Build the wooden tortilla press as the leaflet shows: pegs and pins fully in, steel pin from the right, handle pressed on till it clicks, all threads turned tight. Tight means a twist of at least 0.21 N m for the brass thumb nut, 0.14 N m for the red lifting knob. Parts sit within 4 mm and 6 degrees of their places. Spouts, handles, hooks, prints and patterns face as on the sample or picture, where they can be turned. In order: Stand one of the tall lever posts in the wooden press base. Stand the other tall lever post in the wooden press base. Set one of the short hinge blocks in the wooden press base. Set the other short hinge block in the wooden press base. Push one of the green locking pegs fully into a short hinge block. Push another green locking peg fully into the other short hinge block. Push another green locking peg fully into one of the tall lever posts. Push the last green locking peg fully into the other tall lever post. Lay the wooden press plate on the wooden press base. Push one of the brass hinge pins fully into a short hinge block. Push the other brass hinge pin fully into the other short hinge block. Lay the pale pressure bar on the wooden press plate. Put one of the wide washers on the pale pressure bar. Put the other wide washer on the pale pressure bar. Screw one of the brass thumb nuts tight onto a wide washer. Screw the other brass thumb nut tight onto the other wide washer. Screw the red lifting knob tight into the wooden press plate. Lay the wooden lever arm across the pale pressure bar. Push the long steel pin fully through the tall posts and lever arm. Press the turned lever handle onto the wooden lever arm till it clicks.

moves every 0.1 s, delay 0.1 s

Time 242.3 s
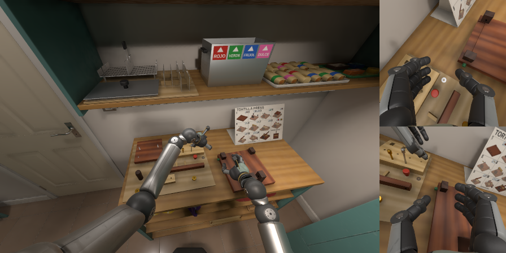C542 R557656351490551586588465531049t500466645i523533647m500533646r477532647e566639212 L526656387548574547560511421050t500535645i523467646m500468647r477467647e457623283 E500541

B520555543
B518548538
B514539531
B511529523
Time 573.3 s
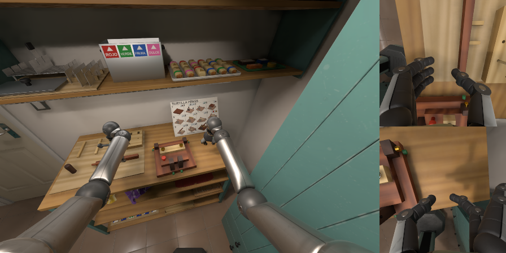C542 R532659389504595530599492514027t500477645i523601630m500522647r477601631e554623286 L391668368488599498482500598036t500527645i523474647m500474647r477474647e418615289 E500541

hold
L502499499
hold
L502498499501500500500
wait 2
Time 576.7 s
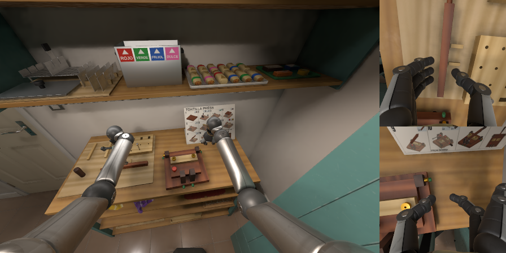C542 R532659390504595530599492514027t500477645i523601630m500522647r477601631e554623287 L392674368486599498482499598036t500527645i523474647m500474647r477474647e422617289 E500541

L500503498
L499508498
L497516499500501500500
L494523499
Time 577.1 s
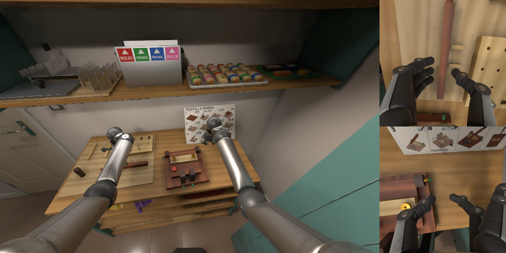C542 R532659390504595530599492514027t500477645i523601630m500522647r477601631e554622286 L391677368486599498482500598036t500527645i523474647m500474647r477474647e423617289 E500541

L494526499
L495524499501501500500
L497519499
L498515498t500498500i500502500m500502500r500502500
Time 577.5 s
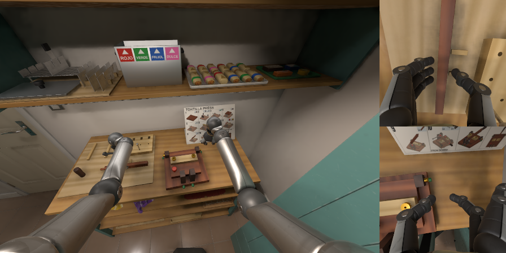C542 R532659389504595530599492514027t500477645i523601630m500522647r477601631e554623286 L388689368487599498484500599036t500527645i523474647m500474647r477474647e427616291 E500541

L499509499t500495500i500505500m500505500r500505500
L500504499t500491500i500509500m500509500r500508500
L501500498i500507500m500510500r500510500
L501499498t500491497i500505499m500505499r500505499
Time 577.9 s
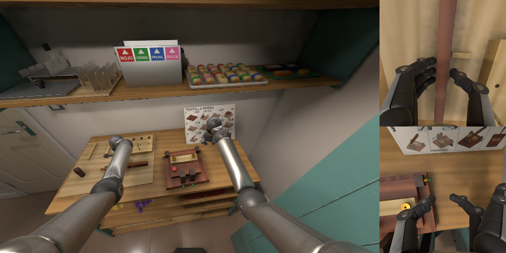C542 R532659389504595530599492514027t500477645i523601630m500522647r477601631e554623286 L387693368487599499484499599025t500522645i523480647m500480647r477480647e428615292 E500541

Lt500480491i500510496m500509496r500509496
Lt500468482i500516493m500515493r500515493
Lt500467481i500517493m500517493r500517493
Li500519493m500519493r500518493
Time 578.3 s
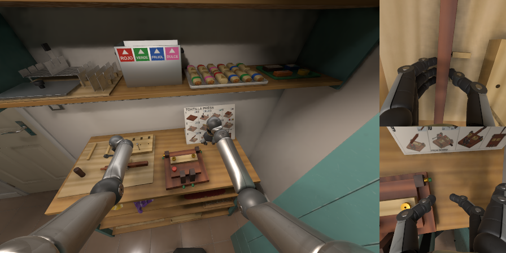C542 R532659389504595530599492514027t500477645i523601630m500522647r477601631e554623286 L387693368487599499484499599018t500518644i523482646m500482646r477482646e428616292 E500541

hold
hold
hold
R505494496501501500500 L501490498
R510488492502503500500 L501481498
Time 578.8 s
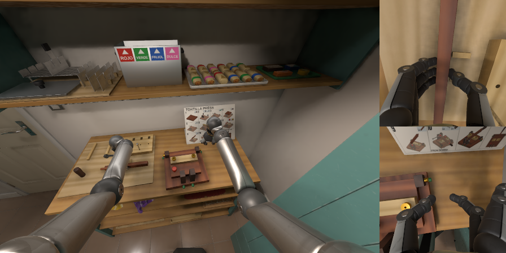C542 R532659389504595530599492514027t500477645i523601630m500522647r477601631e554623286 L387693368487599499484499599018t500518643i523482646m500482646r477482646e428616292 E500541

R518479487503506499500 L500469498
R524473482503508499500 L500459498e486498499
R527469480504509499500 L500453499e481496499
R526470481504509499500 L501452499e478492501
